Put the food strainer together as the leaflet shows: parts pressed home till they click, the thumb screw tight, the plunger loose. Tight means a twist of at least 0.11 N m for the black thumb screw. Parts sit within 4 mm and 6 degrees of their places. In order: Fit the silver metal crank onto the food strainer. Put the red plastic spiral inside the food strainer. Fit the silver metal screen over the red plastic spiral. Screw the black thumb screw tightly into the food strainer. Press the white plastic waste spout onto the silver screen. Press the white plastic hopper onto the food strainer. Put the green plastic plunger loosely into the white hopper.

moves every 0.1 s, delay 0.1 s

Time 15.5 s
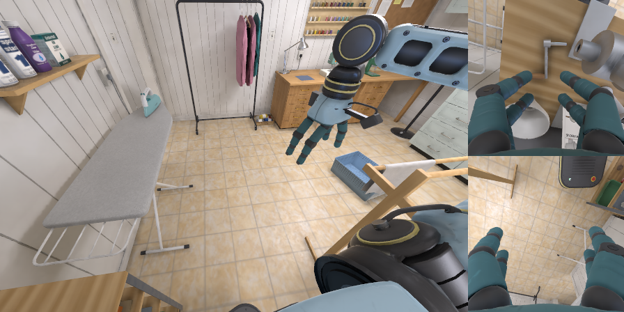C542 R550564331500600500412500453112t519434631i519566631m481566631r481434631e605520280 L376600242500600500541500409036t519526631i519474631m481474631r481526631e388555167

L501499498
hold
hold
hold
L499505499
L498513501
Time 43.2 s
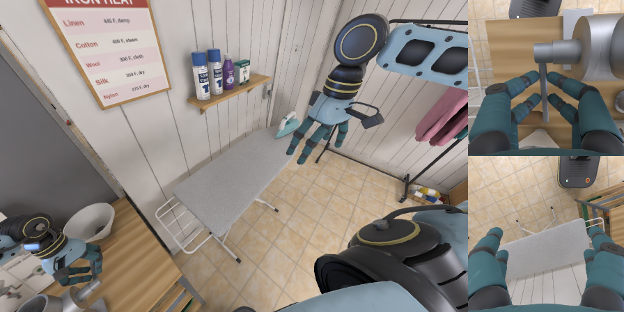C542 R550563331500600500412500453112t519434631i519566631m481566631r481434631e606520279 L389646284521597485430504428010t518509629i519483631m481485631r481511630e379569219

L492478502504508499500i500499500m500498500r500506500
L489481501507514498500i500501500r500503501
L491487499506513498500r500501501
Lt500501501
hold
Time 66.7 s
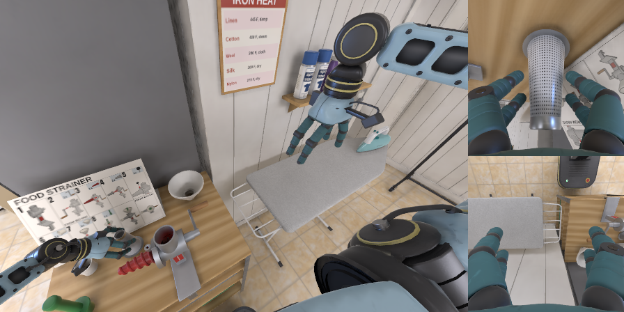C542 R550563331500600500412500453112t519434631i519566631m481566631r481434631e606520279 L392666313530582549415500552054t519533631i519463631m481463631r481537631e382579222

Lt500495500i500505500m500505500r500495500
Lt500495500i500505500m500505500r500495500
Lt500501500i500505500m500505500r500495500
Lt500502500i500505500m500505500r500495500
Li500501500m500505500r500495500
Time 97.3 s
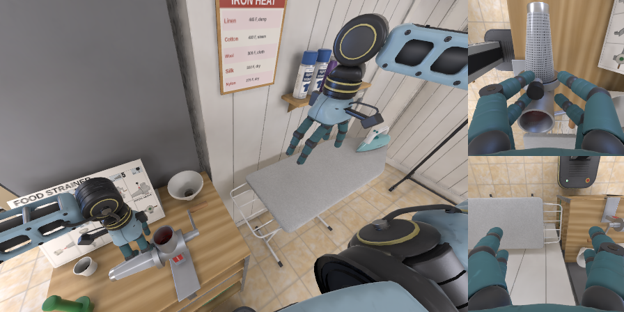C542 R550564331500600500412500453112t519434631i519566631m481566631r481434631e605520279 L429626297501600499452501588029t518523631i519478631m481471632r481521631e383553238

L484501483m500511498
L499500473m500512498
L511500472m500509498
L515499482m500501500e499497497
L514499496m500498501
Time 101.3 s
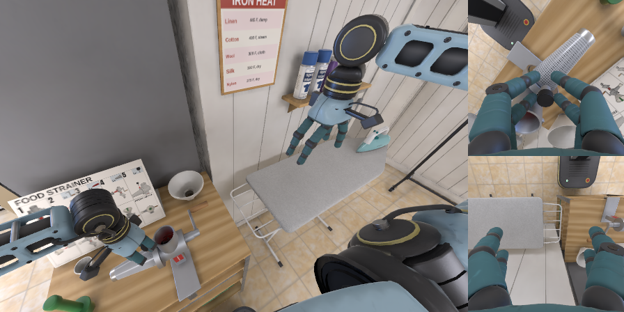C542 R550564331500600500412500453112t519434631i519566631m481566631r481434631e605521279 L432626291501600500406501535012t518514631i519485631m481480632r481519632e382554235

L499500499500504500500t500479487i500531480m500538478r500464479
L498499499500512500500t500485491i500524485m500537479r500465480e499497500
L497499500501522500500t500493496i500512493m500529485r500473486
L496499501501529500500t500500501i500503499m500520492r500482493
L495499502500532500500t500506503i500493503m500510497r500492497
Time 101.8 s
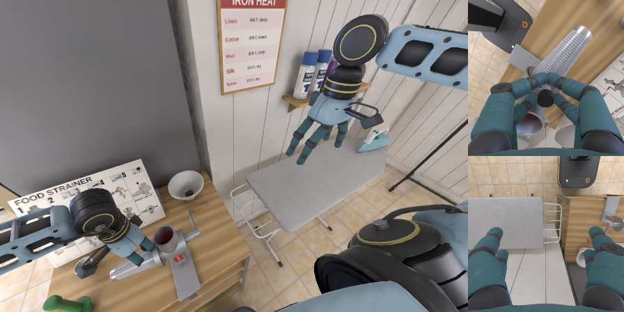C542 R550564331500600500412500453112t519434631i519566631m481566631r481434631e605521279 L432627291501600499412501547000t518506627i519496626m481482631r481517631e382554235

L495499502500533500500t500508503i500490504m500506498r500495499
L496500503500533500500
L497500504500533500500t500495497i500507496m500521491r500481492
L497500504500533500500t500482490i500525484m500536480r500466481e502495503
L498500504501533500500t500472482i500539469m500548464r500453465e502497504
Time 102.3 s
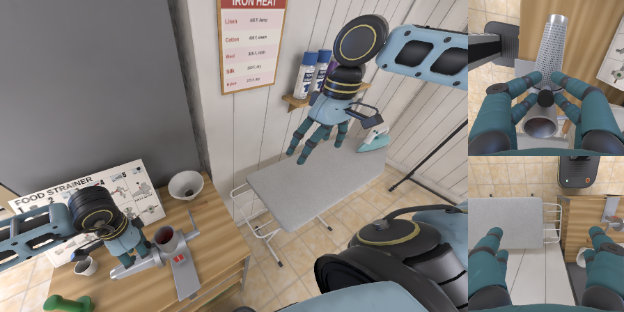C542 R550564331500600500412500453112t519434631i519566631m481566631r481434631e605521280 L430626292500600499442501582009t518513630i519488629m481481631r481518631e382554235

L498499503501532500500t500477484m500549461r500452462e502497503
L499499502501523500500t500483489i500525480m500544468r500457469
Lt500489493i500518488m500538477r500464478
Lt500495497i500510494m500530484r500471485
Lt500501500i500501499m500521491r500480491
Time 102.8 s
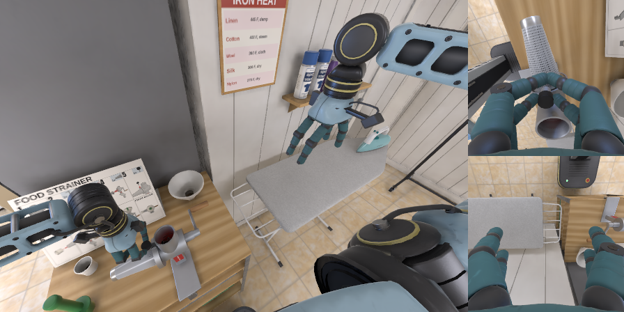C542 R550563331500600500412500453112t519434631i519566631m481566631r481434631e606520280 L429626294500600500476501597000t518506626i519497625m481483631r481517631e383552236

Lt500507503i500492503m500512496r500489496
L502499499500501500500t500510504i500486505m500506498r500496499
Lt500508503
Lt500498499i500501499m500516494r500485494
Lt500499499i500501499m500510496r500490496
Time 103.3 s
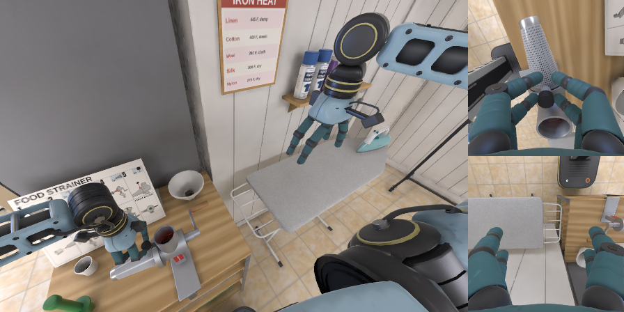C542 R550563331500600500412500453112t519434631i519566631m481566631r481434631e606520279 L429626294500600500478500598013t518516630i519486629m481482631r481518631e383552236

L501499499t500506501i500494501m500501499r500500499
Lt500512503i500487503m500495500r500506500
L501498499i500487503m500494500r500506500
Li500492502m500494500r500506500
Lt500502500m500497500r500503500
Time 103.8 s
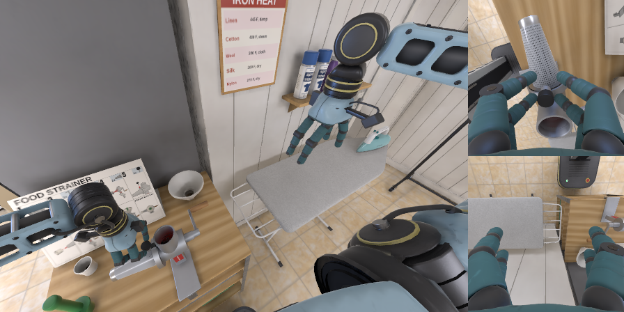C542 R550563331500600500412500453112t519434631i519566631m481566631r481434631e605520279 L429626294500600500478500598029t518523631i519478630m481478631r481522631e383552236

Lm500499500r500501500
hold
Lt500499500i500501500
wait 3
L500493498t500507500i500493500m500493500r500507500
L500488498t500519500i500481500m500481500r500519500
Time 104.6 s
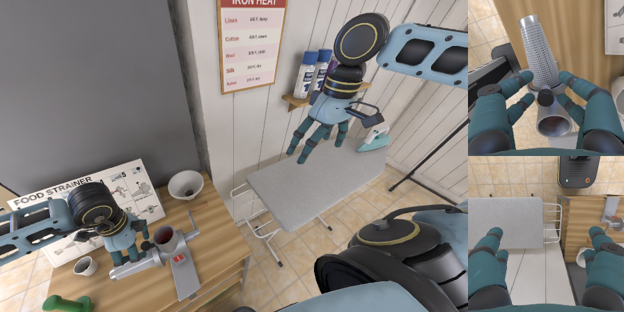C542 R550563331500600500412500453112t519434631i519566631m481566631r481434631e605520279 L429626294500600499478501598032t518524631i519476631m481475631r481525631e383552236

L499486498503499499500t500520500i500480500m500480500r500520500
L496489498506497498500
L486494497511493496500
L474499495515489495500
L457507494517484492500
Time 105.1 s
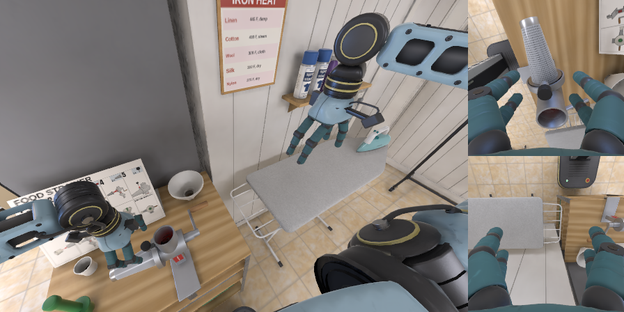C542 R550563331500600500412500453112t519434631i519566631m481566631r481434631e605520279 L428621294502600506475495597071t518544631i519457631m481456631r481544631e380551231

L442514493517479490500
L432521493515476489500
L427525494513473488500
L427529496511472488500
L428533498510472487500
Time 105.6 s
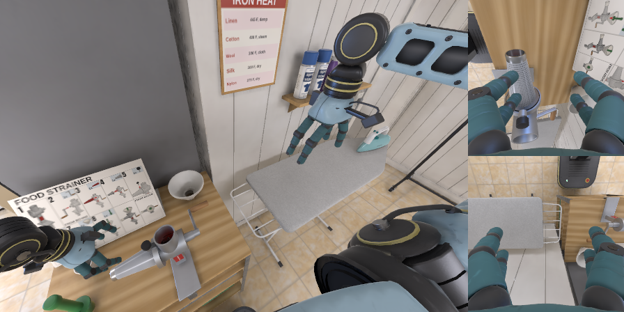C542 R550563331500600500412500453112t519434631i519566631m481566631r481434631e606521280 L405627293511595530446480582073t518545631i519455631m481455631r481545631e376556206

L430538499508472486500e501507487
L431543499507473486500e501510499
L434546500506475486500
L439550500506476486500
L449550500505479487500
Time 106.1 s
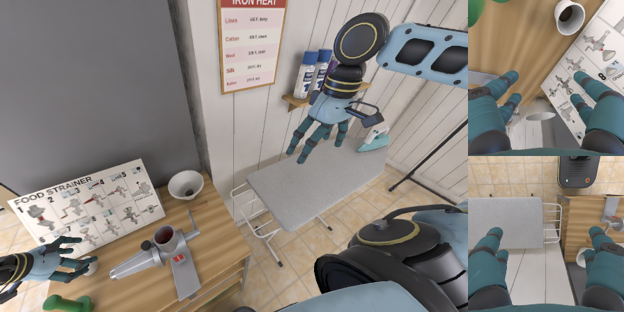C542 R550563331500600500412500453112t519434631i519566631m481566631r481434631e606520280 L376644293515588545416488552073t518545631i519455631m481455631r481545631e376561200

L460548500505482489500
L475538500504487492500
L488528500503491495500
L497516500
hold
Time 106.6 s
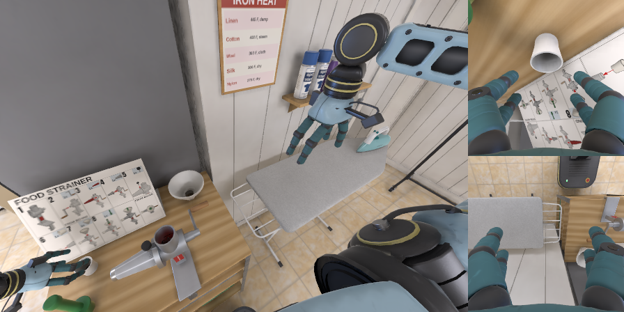C542 R550563331500600500412500453112t519434631i519566631m481566631r481434631e606521279 L360662293517582554405500530073t518545631i519455631m481455631r481545631e378572207

L501502500
hold
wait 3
L501499500
L502499501
hold
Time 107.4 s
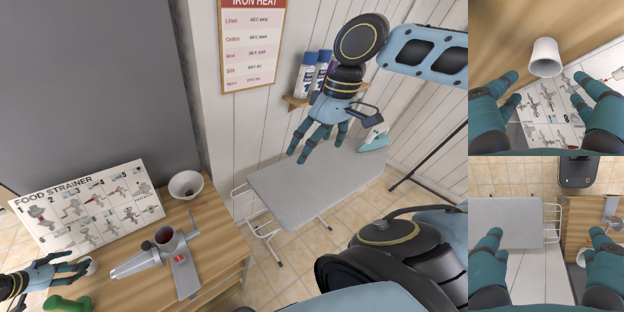C542 R550563331500600500412500453112t519434631i519566631m481566631r481434631e606520280 L359664294517582555404500529073t518545631i519455631m481455631r481545631e379574208

hold
hold
hold
L501503499t500495500i500505500m500504500r500495500
L501509499
L501519499i500505500m500504500r500495500
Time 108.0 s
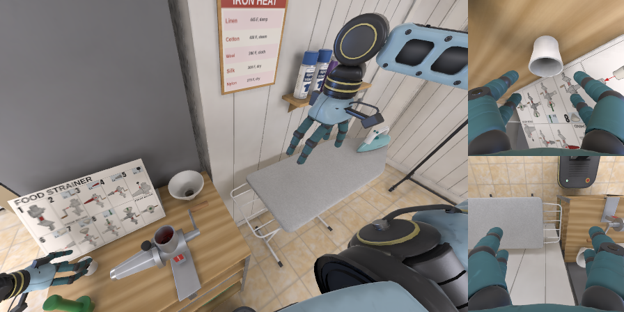C542 R550563331500600500412500453112t519434631i519566631m481566631r481434631e606520280 L360664294517582555404500529072t518544631i519456631m481455631r481545631e379574208

L501528499t500495500i500505500m500504500r500495500
L501530499500499500500t500495500i500505500m500504500r500495500
L501528499t500495500i500505500m500505500r500495500
L500521499t500495500i500505500m500505500r500495500
L500516498t500495500i500505500m500505500r500495500
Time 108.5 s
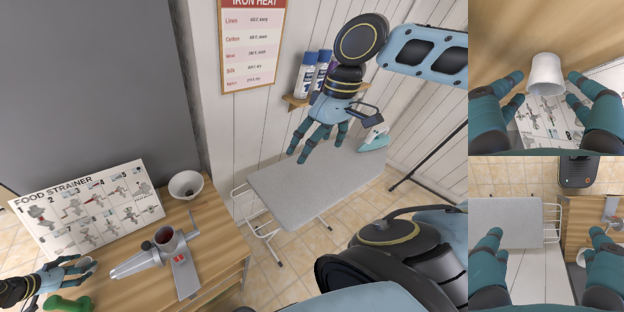C542 R550563331500600500412500453112t519434631i519566631m481566631r481434631e606520280 L360674294517582555404501528057t518536631i519463631m481461631r481537631e382581213

Lt500495500i500505500m500505500r500495500
L501504499t500495500i500505500m500505500r500495500
L501501499t500495500i500505500m500505500r500495500
Lt500495500i500505500m500505500r500495500
Lt500495500i500505500m500505500r500495500
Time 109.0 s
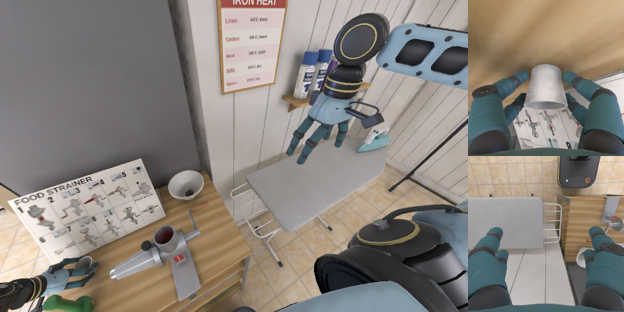C542 R550563331500600500412500453112t519434631i519566631m481566631r481434631e606520280 L360679294516582555404500528043t518529631i519470631m481468631r481531631e383584215

Lt500495500i500505500m500505500r500495500
Lt500494500i500505500m500501500r500498500
Lt500492498i500512497m500512497r500488497
Lt500477491i500535485m500536485r500465485
Lt500466481i500550467m500552467r500450468
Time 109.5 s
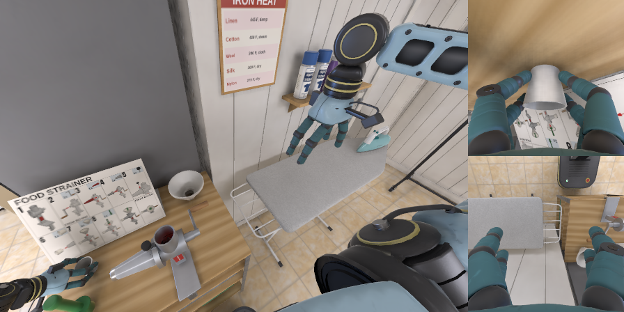C542 R550563331500600500412500453112t519434631i519566631m481566631r481434631e606520280 L360679294516582555404500528033t518523631i519474631m481471631r481526631e383584215

Lt500472486i500542476m500544476r500457476
Lt499473486i500542474m500547472r500454472
hold
Lt499471484i500545468m500550466r500451466
Lt499468481i500548463m500553461r500449461
hold
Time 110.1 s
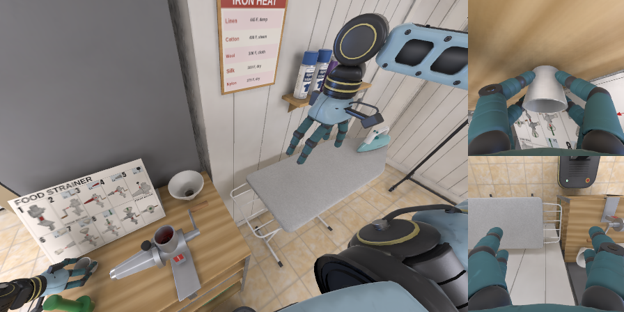C542 R550563331500600500412500453112t519434631i519566631m481566631r481434631e605520280 L359678294516582555404500528023t520519629i519479630m481474630r481524630e383584215

L501497500
L501492500
L499481500501499499500
L498467501501498497500
L495453503503494493500
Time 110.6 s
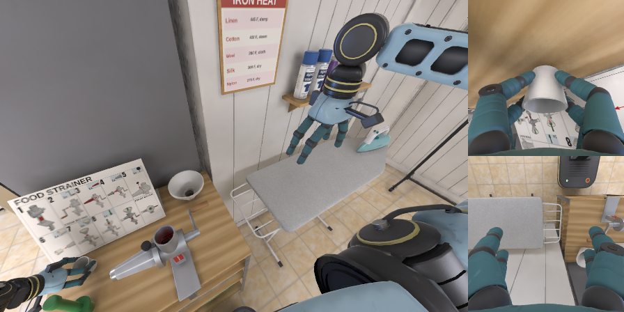C542 R550563331500600500412500453112t519434631i519566631m481566631r481434631e606520279 L359675294516582555404501527023t520518629i519479630m481475630r481523630e382582213

L492443507505488487500
L490438510506481480500
L492438512507475473500
L497441511506470467500
L504445508504468463500
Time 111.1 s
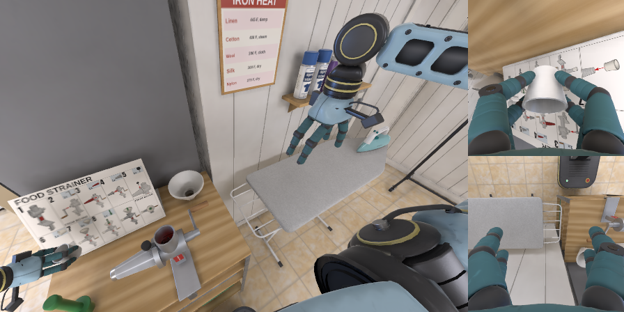C542 R550563331500600500412500453112t519434631i519566631m481566631r481434631e606520280 L356651298521573565403524504023t520518629i519479630m481475630r481523630e378572206

L513450503501468460500
L523456498497469459500
L531462492493470458500t498469482i501548462m501553460r501450462
L539468486490472458500
L545475481487475458500
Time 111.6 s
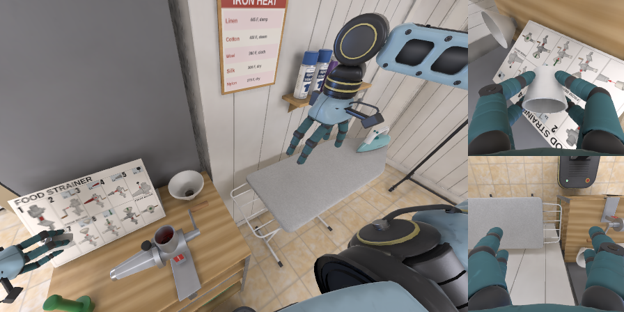C542 R550563331500600500412500453112t519434631i519566631m481566631r481434631e606520280 L364632299526561575439571463023t520518629i519479630m481475630r481523630e377564196

L550483477484477459500
L553492472481480460500i501548462m501550462r501451463
L553501469479482461500
L550510467477485462500
L545521467475487463500
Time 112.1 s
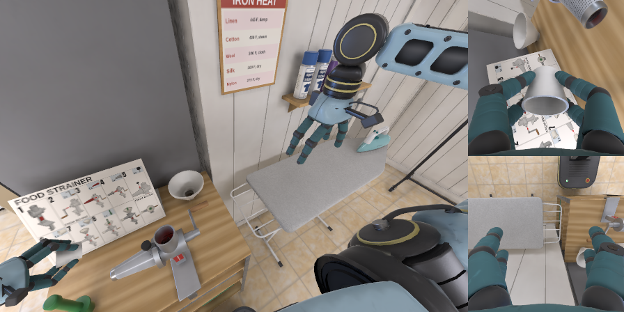C542 R550563331500600500412500453112t519434631i519566631m481566631r481434631e605520280 L385627288538561570501575434023t520519629i519479630m481477630r481522629e379559184

L536530469475490465500
L526538473475492466500
L517539479479495468500
L509535486485498472500e494518530
L505525493492499478500e495516529
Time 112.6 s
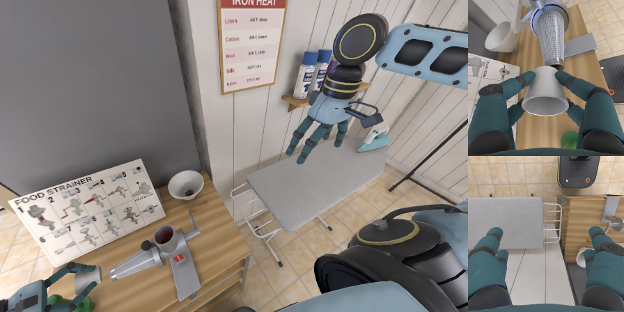C542 R550563331500600500412500453112t519434631i519566631m481566631r481434631e605520280 L397640277560558555541537416023t520519629i519479630m481477630r481522629e379561186

L503513498497500485500
L502505499500500491500
L502501499
hold
hold
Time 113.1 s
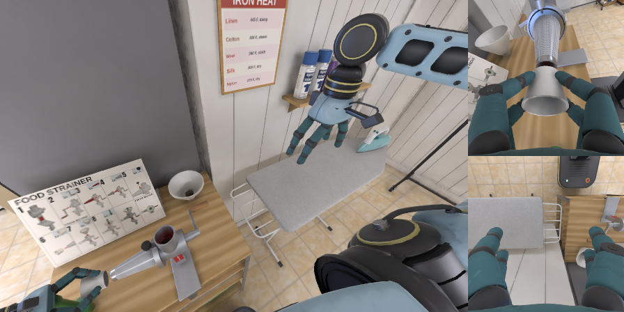C542 R550563331500600500412500453112t519434631i519566631m481566631r481434631e606521280 L399645276570548553547525415023t520519629i519479630m481477630r481522629e378566194

Lt498469483i501548462m501550462r501451463
Li501548462m501550462r501451463
Li501548462m501550462r501451463
Li501548462m501550462r501451463
L501500499i501548462m501550462r501451463
Li501548462m501550462r501451463
Li501548462m501550462r501451463
L500500499i501548462m501550462r501451463
Li501548462m501550462r501451463
Li501548462m502550462r502451463
Li502548462m502550462r502451463
Li502548462m502550462r502451463
L501500499501501498500i502548462m502550462r502451463
L501500499503501496500i502548462m502550462r502451463
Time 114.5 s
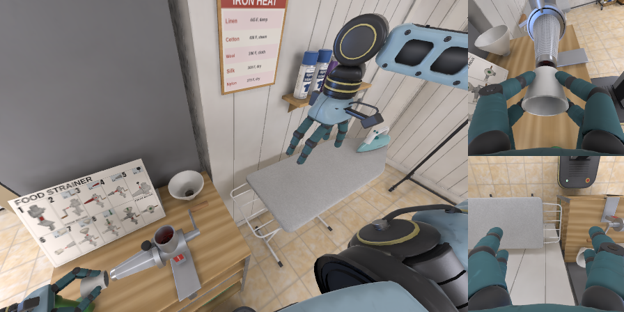C542 R550563331500600500412500453112t519434631i519566631m481566631r481434631e606521280 L399645276570548553547525415023t519519629i519479630m481477630r481522629e378566194

L502501500505502492500i502548462m502550462r502451463
L503501501506503490500i502548462m502550462r502451463
L506501502505503491500i502548462m502550462r502451463
L509501504503502494500i502548462m502550462r502451463
L512502505i502548462m502550462r502451463
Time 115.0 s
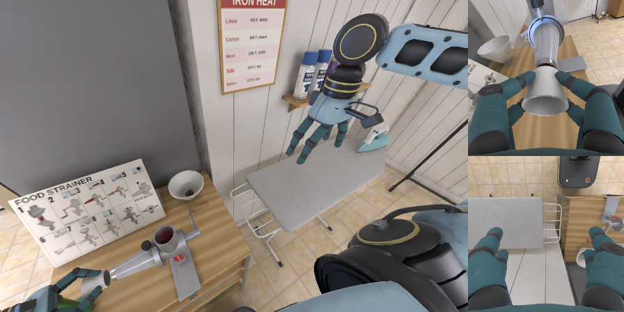C542 R550563331500600500412500453112t519434631i519566631m481566631r481434631e605521280 L399645276576538553546526415023t519519629i519479630m481477630r481522629e378570198

L515502507i502548462m502550462r502451463
L516503508i502548462m502550462r502451463
L516503508i502548462m502550462r502451463
L516503508i502548462m502550462r502451463
L514503507i502548462m502550462r502451463
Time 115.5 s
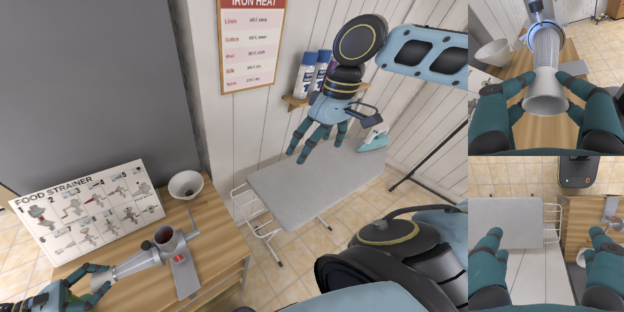C542 R550563331500600500412500453112t519434631i519566631m481566631r481434631e605521280 L405645279576538553546526415023t519519629i519480630m481477630r481522629e378570199

L514503506t499467480i500547463m500549463
L514503506
hold
hold
hold
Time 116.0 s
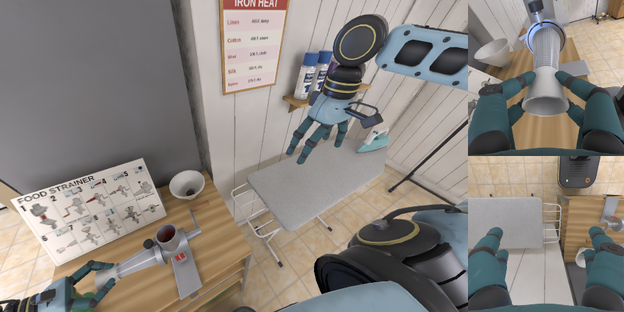C542 R550563331500600500412500453112t519434631i519566631m481566631r481434631e607521281 L407646281576538553546526415023t520519629i519480629m481477630r481522629e379570200

hold
L505502501
L499501498
L498501497
hold
L500501498
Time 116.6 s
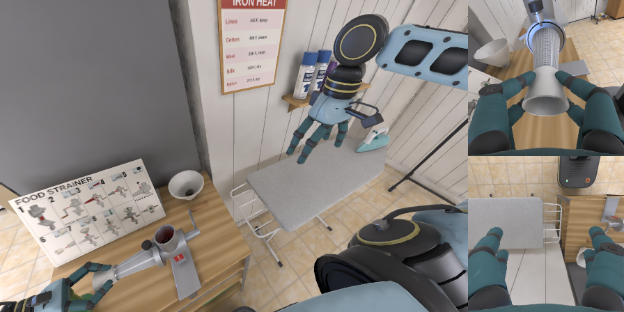C542 R550563331500600500412500453112t519434631i519566631m481566631r481434631e605521280 L405645279576538553546526415023t520519629i519480630m481477630r481522629e378570199

hold
hold
hold
L498500497501500498500
L496500497500500500500
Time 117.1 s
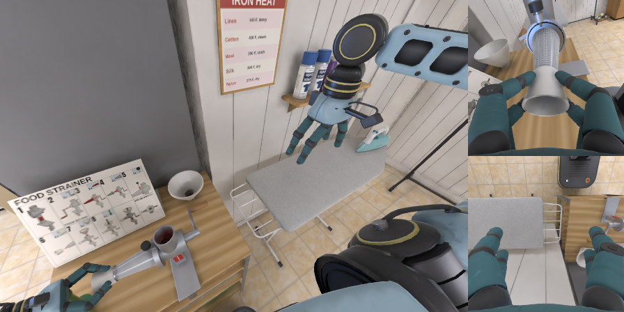C542 R550563331500600500412500453112t519434631i519566631m481566631r481434631e605520280 L404645279576538552546526415023t520519629i519480630m481477630r481522629e378570199

L496499497
hold
L500500498
hold
hold
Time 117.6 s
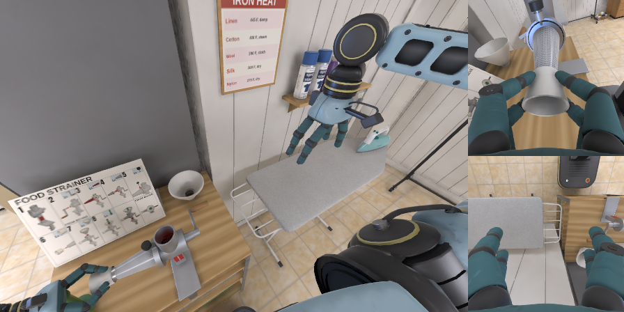C542 R550563331500600500412500453112t519434631i519566631m481566631r481434631e606521280 L403645278576539552546526415023t520519629i519480630m481477630r481522629e378570198

hold
hold
hold
L501501500501500498500
L502501500502500496500
L505502501503501495500
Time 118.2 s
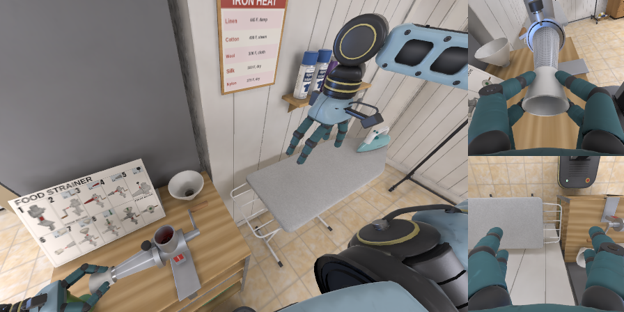C542 R550563331500600500412500453112t519434631i519566631m481566631r481434631e605521280 L403645279576538553546526415023t520519629i519480630m481477630r481522629e378570198

L507503503503501495500
L511503505
L514504507
L514504507
L516504508
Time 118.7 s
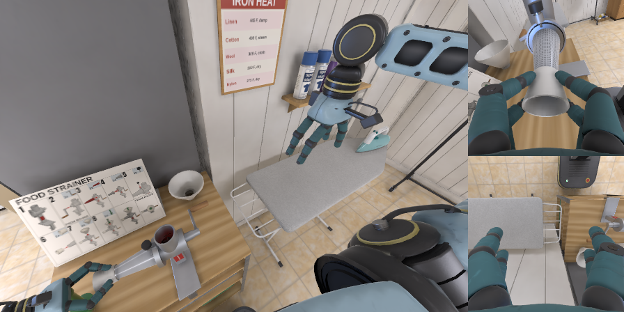C542 R550563331500600500412500453112t519434631i519566631m481566631r481434631e605521281 L405646280577537553546527415023t520519629i519480629m481477629r481522629e378571200

L516504508
L516504507502501494500
L515504507
hold
hold
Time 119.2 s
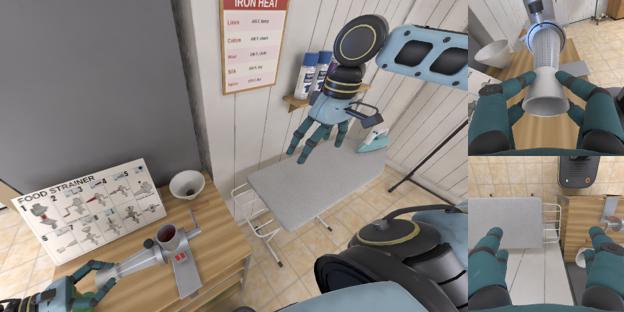C542 R550563332500600500412500453112t519434631i519566631m481566631r481434631e607521282 L407646282576537553546526415022t520519628i519480629m481477629r481522629e379571201

hold
hold
L507502502
L500501498
L498501497
hold
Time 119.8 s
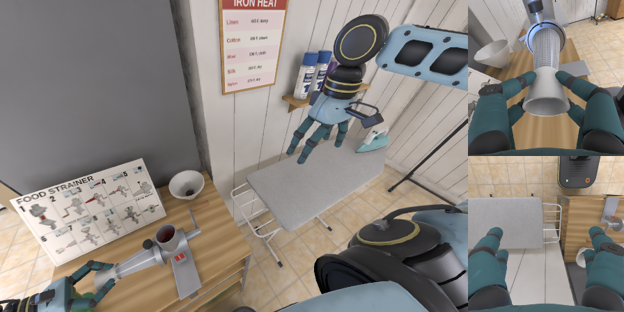C542 R550563331500600500412500453112t519434631i519566631m481566631r481434631e606521281 L406646281576537553546526415022t520519628i519481629m481478629r481523630e379571200

hold
hold
hold
hold
L500501499502500497500t499482493i500528487m500529487r500470487
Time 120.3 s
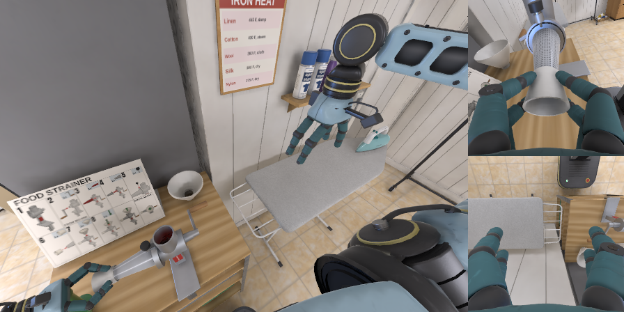C542 R550563331500600500412500453112t519434631i519566631m481566631r481434631e605520280 L404646280576537553546526415022t520519628i519481629m481478629r481523630e377571199

L501500499501500499500t499500500i500501500m500499500r500499500
Lt500502500i500498500m500498500r500502500
L501500499t500504500i500497500m500496500r500504500
Lt500511501i500489501m500490501r500510500
L500500499t499519502i500481501m500483501r500516500
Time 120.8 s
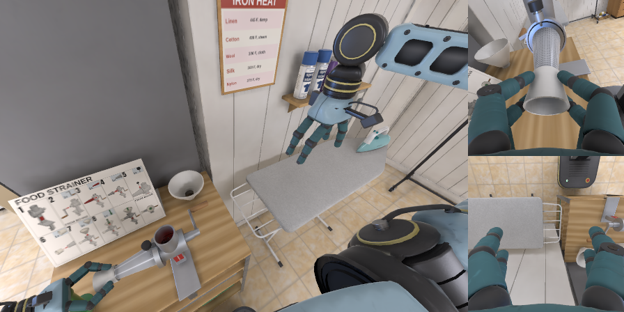C542 R550563331500600500412500453112t519434631i519566631m481566631r481434631e605520280 L405646280576538553546527415029t520522629i519477629m481474630r481527631e378570199

L495500496t499518502r500517500
L489501493t499509501i500490501m500492500r500508500
L481501488m500498500r500501500
L477501485500500499500m500501500
L479499487500499502500
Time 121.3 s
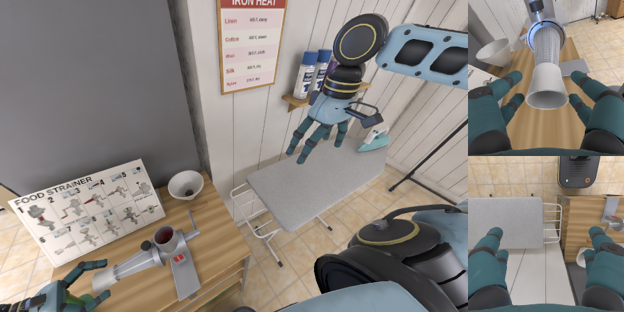C542 R550563331500600500412500453112t519434631i519566631m481566631r481434631e605521280 L402645278576538553546527415064t519540631i519460631m481460631r481541631e378570198

L486495491501499506500
L491483496505501515500
L493469499510504523500
L494457503518510531500
L496451506524516536500
